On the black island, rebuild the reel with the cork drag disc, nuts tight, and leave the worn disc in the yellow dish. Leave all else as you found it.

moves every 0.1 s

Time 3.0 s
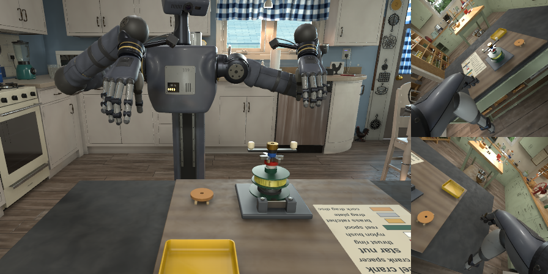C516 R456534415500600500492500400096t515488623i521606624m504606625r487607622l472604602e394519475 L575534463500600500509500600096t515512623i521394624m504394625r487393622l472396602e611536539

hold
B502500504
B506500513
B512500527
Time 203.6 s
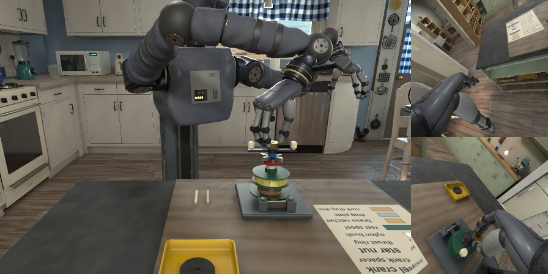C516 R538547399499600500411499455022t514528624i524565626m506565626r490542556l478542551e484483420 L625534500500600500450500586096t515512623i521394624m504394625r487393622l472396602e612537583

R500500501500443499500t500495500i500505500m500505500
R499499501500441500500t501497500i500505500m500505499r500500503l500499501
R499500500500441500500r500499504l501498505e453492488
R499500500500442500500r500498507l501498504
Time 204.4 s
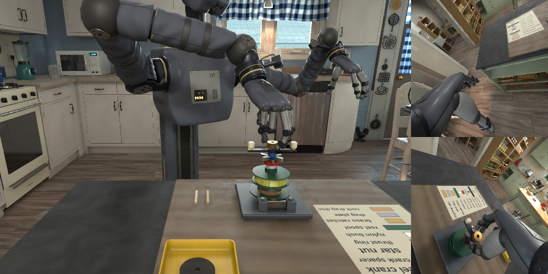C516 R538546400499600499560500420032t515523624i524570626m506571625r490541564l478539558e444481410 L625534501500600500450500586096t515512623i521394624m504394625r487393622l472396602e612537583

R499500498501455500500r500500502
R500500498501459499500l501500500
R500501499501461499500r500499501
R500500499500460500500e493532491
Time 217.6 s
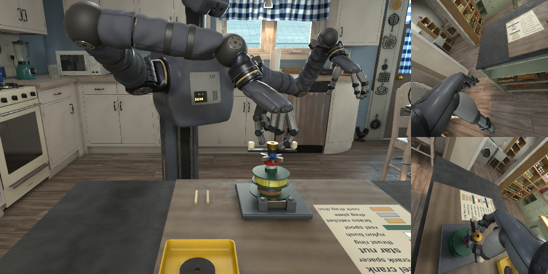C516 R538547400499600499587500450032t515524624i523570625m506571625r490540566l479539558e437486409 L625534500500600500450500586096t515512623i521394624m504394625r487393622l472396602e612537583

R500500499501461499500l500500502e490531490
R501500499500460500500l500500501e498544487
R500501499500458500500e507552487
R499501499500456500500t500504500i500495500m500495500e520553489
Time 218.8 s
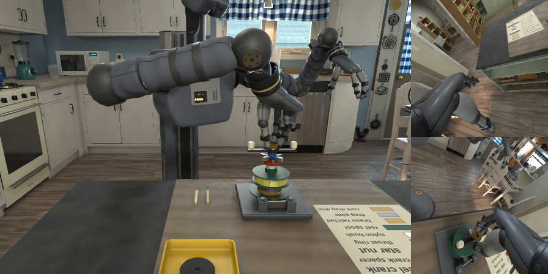C516 R538547399500600500575500566020t515529624i524564625m506564625r490540566l479539559e449516403 L625534500500600500450500586096t515512623i521394624m504394625r487393622l472396602e612537583

R500500500500515500500i499492498r500500497l501500497
R499500500499537500500t501513496r500500497l501500498e468491501
R499499500499548500500t501513497m499494499l500500498e463481503
R499499500500548499500r500500497l500500498
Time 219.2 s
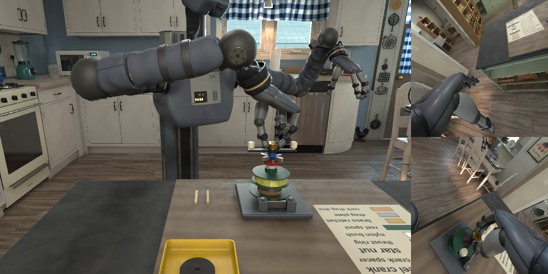C516 R538547399499600499596501527018t515530623i524563625m506563625r490540562l479540556e439512403 L625534501500600500450500586096t515512623i521394624m504394625r487393622l472396602e612537583

R500500500500545499500i498492498r500500497l500500498
R500500501500543500500
R500500501500543500500r500501497l500501498e502477503
R500500500500544500500e511474503
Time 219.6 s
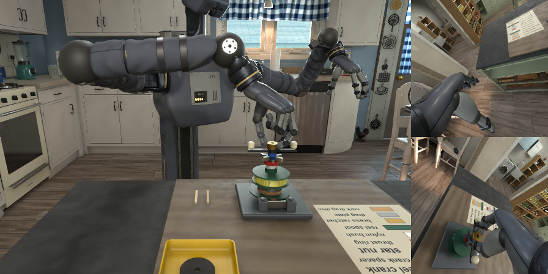C516 R538547399500600500592500462018t515530624i523563626m506563625r490540559l479540554e435503404 L625534501500600500450500586096t515512623i521394624m504394625r487393622l472396602e612537583

R500500501500547500500
R500500501501550500500m500494497r500501498l500501498
R501500500501554500500e542483504
R501500500500557500500
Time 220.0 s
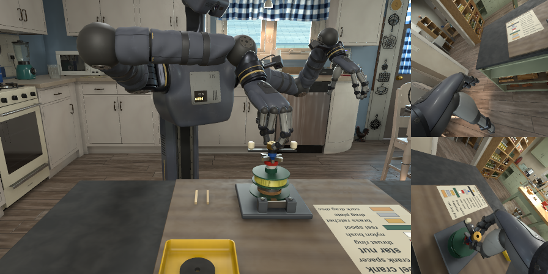C516 R538547399500600501551500414018t515530624i523563626m506563625r490541557l478541552e447495406 L625534500500600500450500586096t515512623i521394624m504394625r487393622l472396602e612537583

R501500501500558500500t502513496i499493498r500502499e554489509
R501501501500559501500e554484515
R501500500500559501500e553477522
R501500500501559501500e549478526
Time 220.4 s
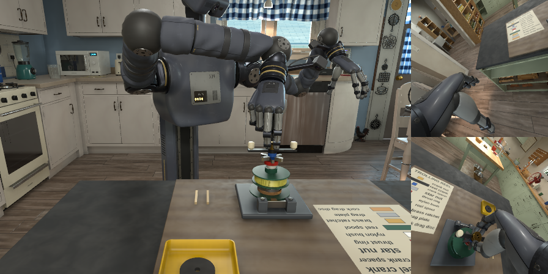C516 R538547399500600499457500410018t514529624i524562625m506563625r490543555l478541551e470488412 L625534500500600500450500586096t515512623i521394624m504394625r487393622l472396602e612537583

R500500500501559500500e545486525
R500500500501558500500t502511497i499495498m500495498e540494523
R501500500501541500500t501505499i500498499m500498499
R501500501501517500500t500499500i500501500m500501500
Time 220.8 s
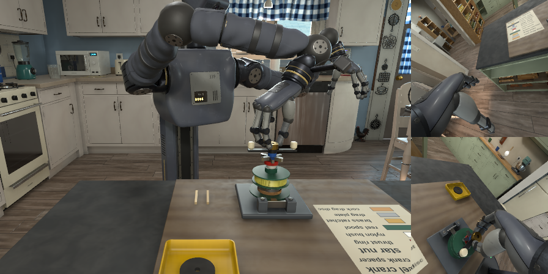C516 R538547399500600499406499466019t514529624i524563625m506564625r490543555l478541551e485484421 L625534501500600500450500586096t515512623i521394624m504394625r487393622l472396602e612537583

R500500501501486500500t501498500i500502500m500501500e494492500
R501500501501458500500t501497500i500503500m500502500
R500500501501444500500t500496500i500504500m500504500e467481493
R500500501500441499500t500496500i500506500m500505500r500498504l500499503
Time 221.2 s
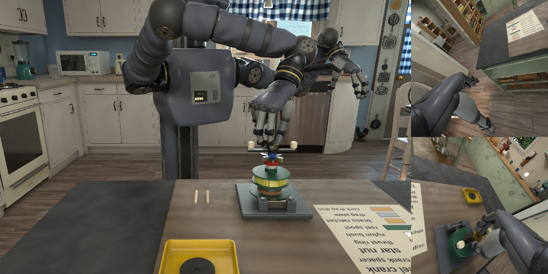C516 R538547399499600500433500426026t514526624i524566625m506566625r490543555l478541551e478479419 L625534501500600500450500586096t515512623i521394624m504394625r487393622l472396602e612537583

R499500500500441499500i500504500e453489489
R499500500500442500500r500498507l501498506
R499499501500442500500
R499499501501442500500r500500503l500500503e445511486
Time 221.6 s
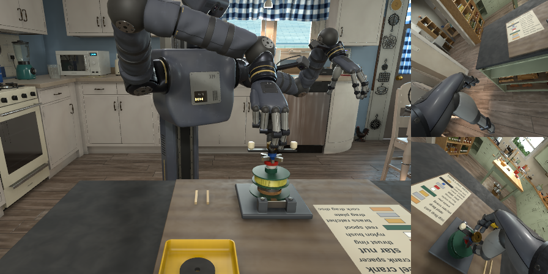C516 R538547399500600500516500401032t514523624i524570625m506570625r490541562l479539557e456478413 L625534501500600500450500586096t515512623i521394624m504394625r487393622l472396602e612537583

R499501500501445500500r500500502l500500502
R499501500500450500500r500500502
R499500499500454500500e468520493
R500500499501458499500r500500502l501500501
